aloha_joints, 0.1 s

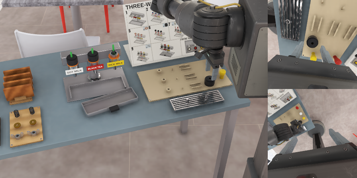R joints 145 -7 -133 103 -29 44 -158, 457 -7 447, 0 0 -100, 0 -100 0, 110. L joints 75 21 -110 102 -68 -19 94, 437 152 63, 0 0 -100, 97 25 1, 57. Torso joints 864. Base. Camera -840 465 1131, 74 2 -67, 0 -100 -3
[1.312, 0.362, -1.916, 1.773, -1.188, -0.329, 1.648, 0.52, 2.538, -0.115, -2.323, 1.799, -0.507, 0.767, -2.750, 1.00, 0.864, 0.000, 0.000, 0.000]

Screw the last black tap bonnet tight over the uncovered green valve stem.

[1.314, 0.363, -1.919, 1.775, -1.185, -0.330, 1.647, 0.52, 2.538, -0.114, -2.323, 1.798, -0.507, 0.767, -2.750, 1.00, 0.863, 0.000, 0.000, 0.000]
